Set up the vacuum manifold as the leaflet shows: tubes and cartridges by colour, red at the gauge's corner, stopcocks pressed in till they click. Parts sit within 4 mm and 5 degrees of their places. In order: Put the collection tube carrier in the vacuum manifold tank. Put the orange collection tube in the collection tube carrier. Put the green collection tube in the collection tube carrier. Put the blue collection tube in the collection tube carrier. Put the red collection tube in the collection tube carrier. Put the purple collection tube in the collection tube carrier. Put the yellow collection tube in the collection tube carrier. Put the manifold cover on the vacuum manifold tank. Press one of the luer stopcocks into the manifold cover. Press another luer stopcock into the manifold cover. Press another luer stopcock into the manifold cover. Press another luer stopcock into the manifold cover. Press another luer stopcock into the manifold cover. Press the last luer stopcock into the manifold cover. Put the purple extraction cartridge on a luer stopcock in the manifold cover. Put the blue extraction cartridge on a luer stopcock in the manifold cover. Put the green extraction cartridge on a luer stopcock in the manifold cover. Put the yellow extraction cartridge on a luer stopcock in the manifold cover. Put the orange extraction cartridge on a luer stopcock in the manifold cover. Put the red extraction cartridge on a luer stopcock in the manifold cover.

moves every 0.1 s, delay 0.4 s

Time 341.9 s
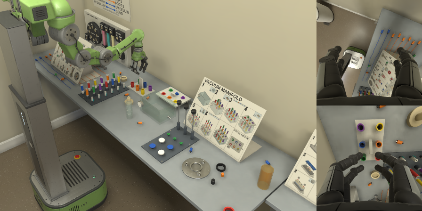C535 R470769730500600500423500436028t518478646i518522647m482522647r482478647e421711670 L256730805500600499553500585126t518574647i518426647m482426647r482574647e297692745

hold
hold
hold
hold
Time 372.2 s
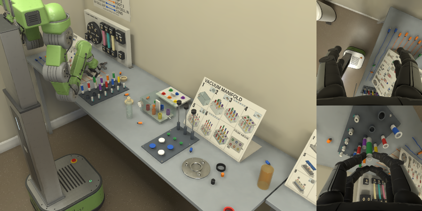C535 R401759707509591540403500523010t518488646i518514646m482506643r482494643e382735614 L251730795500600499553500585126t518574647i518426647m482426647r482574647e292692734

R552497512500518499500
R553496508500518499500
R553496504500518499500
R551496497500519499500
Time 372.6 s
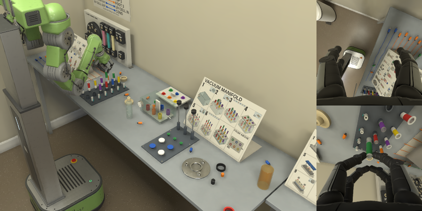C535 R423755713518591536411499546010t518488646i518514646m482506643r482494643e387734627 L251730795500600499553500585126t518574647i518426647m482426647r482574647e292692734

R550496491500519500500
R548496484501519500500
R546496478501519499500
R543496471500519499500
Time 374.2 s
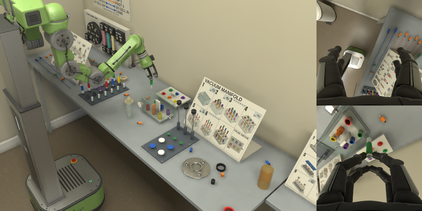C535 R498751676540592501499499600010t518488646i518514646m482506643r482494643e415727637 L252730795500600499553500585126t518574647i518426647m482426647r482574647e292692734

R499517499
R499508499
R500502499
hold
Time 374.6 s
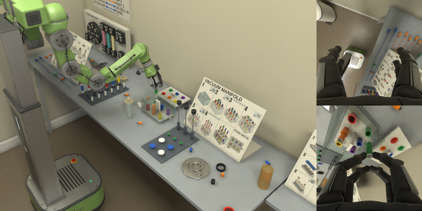C535 R502763670540592495513500599010t518488646i518514646m482506643r482494643e414730635 L252730795500600499553500585126t518574647i518426647m482426647r482574647e292692734

hold
hold
hold
hold
R499500497502500500500
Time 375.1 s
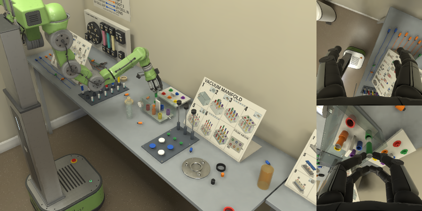C535 R502767670540591494514500599010t518488646i518514646m482506643r482494643e414731635 L252730795500600499553500585126t518574647i518426647m482426647r482574647e292692734

R499501497
R499504497
R499506498501500500500
R499509498
R500511499
R500511499
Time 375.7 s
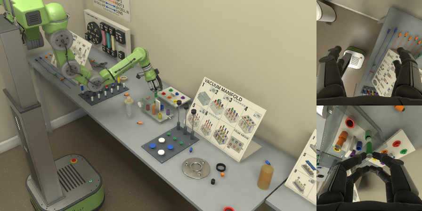C535 R502768670540591496514499599010t518488646i518514646m482506643r482494643e413731634 L252730795500600499553500585126t518574647i518426647m482426647r482574647e292692734

R500507499
R500504498
hold
hold
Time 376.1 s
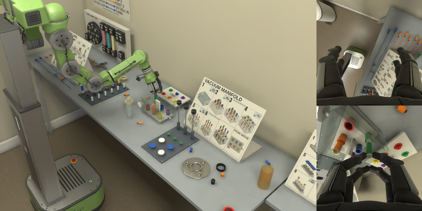C535 R502772670540592496514498599010t518488646i518514646m482506643r482494643e412732634 L252730795500600499553500585126t518574647i518426647m482426647r482574647e292692734

hold
Rt500506498i500491497m500495498r500504498
Rt500501500i500499500m500499500r500501500
Rt500499500i500501500m500501500r500499500
Rt500499500i500502500m500502500r500498500
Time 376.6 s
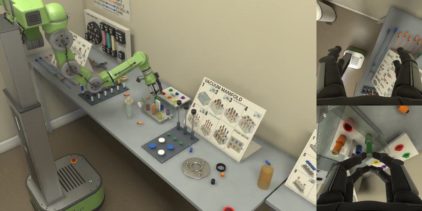C535 R502774670540592496514498599010t518488646i518514646m482506643r482494643e412733634 L252730795500600499553500585126t518574647i518426647m482426647r482574647e292692734

Rt500498500i500502500m500502500r500498500
Rt500497500i500502500m500503500r500497500
Rt500496499i500503499m500504500r500497500
Ri500502499m500506501r500494501
Rt500498500i500501500m500507502r500493502
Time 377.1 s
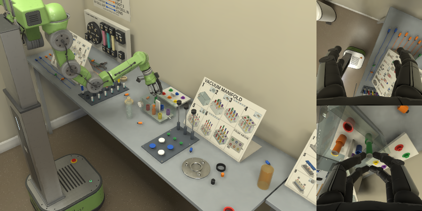C535 R502774670540592496514498599014t518486647i518516647m482507644r482493644e412733634 L252730795500600499553500585126t518574647i518426647m482426647r482574647e292692734

Rm500506502r500493502
R499495500m500505502r500495502
R497488501
R487485508r500498501
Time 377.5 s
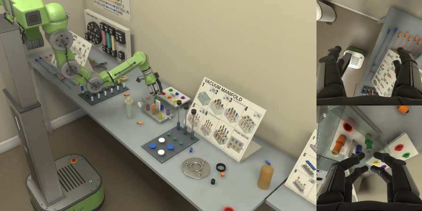C535 R502773670540592496514498599020t518482646i518518646m482512644r482488644e412733634 L252730795500600499553500585126t518574647i518426647m482426647r482574647e292692734

R473487519
R462492528499499500500m500501500
R458495531
R458497531
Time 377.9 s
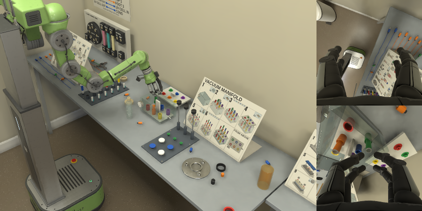C535 R501770671540591496514498599021t518481647i518519647m482518646r482482646e411732634 L252730795500600499553500585126t518574647i518426647m482426647r482574647e292692734

R459498532
R458499532
R458499531
R458499531
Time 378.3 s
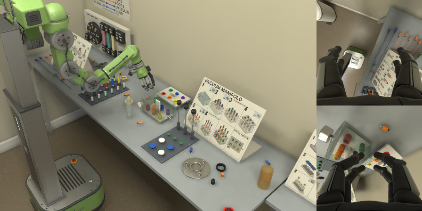C535 R485767683541591496513499599021t518481647i518519647m482518646r482482647e404733636 L251730795500600499553500585126t518574647i518426647m482426647r482574647e292692734

R458498531500499500500
R458498532
R458499531
R458500531
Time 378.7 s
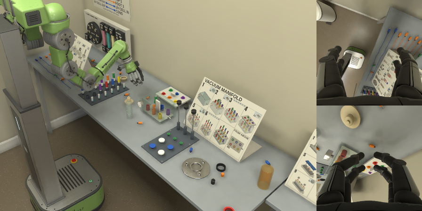C535 R467767696541591496513499599021t518481647i518519647m482519646r482482647e398733640 L252730795500600499553500585126t518574647i518426647m482426647r482574647e292692734

R458501531500499501500
R459505531
R460511530
R467517524
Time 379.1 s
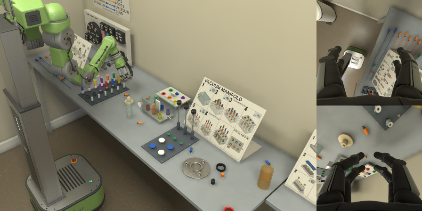C535 R451766708541591495512499599021t518481647i518519647m482519646r482482647e395733644 L251730795500600499553500585126t518574647i518426647m482426647r482574647e292692734

R478522515
R489522506
R497517501
R500511499
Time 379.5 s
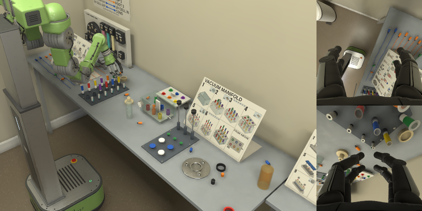C535 R432770723541591495512500599021t518481647i518519647m482519646r482482647e390731653 L252730795500600499553500585126t518574647i518426647m482426647r482574647e293692734

hold
hold
hold
hold
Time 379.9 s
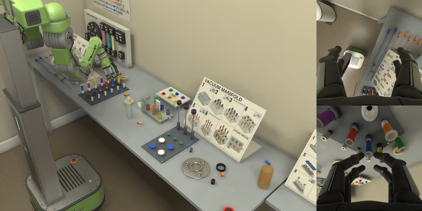C535 R428778726541591495512500599021t518481647i518519647m482519646r482482647e389732654 L252730795500600499553500585126t518574647i518426647m482426647r482574647e293692734

hold
R500500498
hold
hold
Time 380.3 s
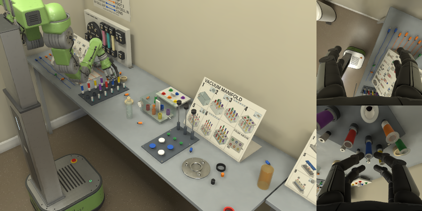C535 R428779726540591496512500599021t518481647i518519647m482519646r482482647e389732653 L251730795500600499553500585126t518574647i518426647m482426647r482574647e292692734

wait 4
Rt500505500i500495500m500495500r500505500
hold
Rt500505500i500495500r500505500
Rt500505500i500494500m500495500r500505500
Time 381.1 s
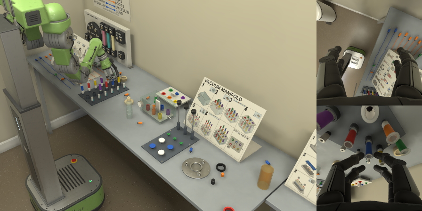C535 R428779726540591496512500599021t518481647i518519647m482519646r482482647e389732653 L252730795500600499553500585126t518574647i518426647m482426647r482574647e292692734

Rt500500499i500499500m500495500r500505500
Rt500503498i500494497m500496498r500504498
Rt500508497i500488495m500492496r500509496
Rt500513495i500483492m500487493r500513493
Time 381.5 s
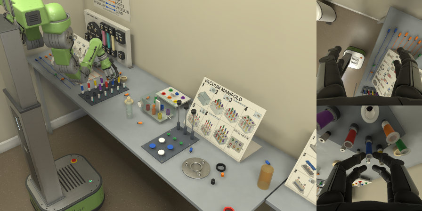C535 R428779726540591496512500599014t518486647i518515647m482514646r482486647e389732653 L252730795500600499553500585126t518574647i518426647m482426647r482574647e293692734

R500494499r500512494
R500485498t500512495i500483493m500490496
R503474496
R508466492
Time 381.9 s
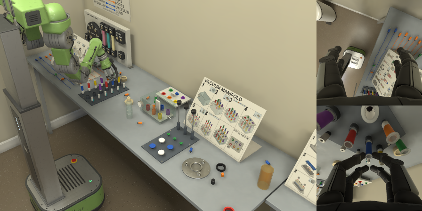C535 R428779726540591496512500599010t518487646i518513646m482507644r482494644e389732653 L252730795500600499553500585126t518574647i518426647m482426647r482574647e293692734

R517465485
R529471475499499500500
R537479468
R541485466500499500500
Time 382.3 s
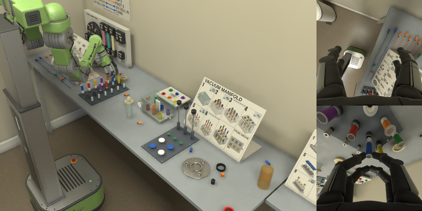C535 R429769725540591496511499599010t518487646i518513646m482506644r482494644e390730653 L251730795500600499553500585126t518574647i518426647m482426647r482574647e292692734

R542489465500499500500
R542492465
R542493464499499499500
R541493465
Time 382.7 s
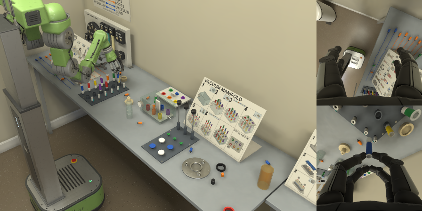C535 R443760713540592497510499600010t518487646i518513646m482506644r482494644e394730648 L252730795500600499553500585126t518574647i518426647m482426647r482574647e293692734

R542493465500499499500
R542493464500499500500
R542494464
R542493465500499499500
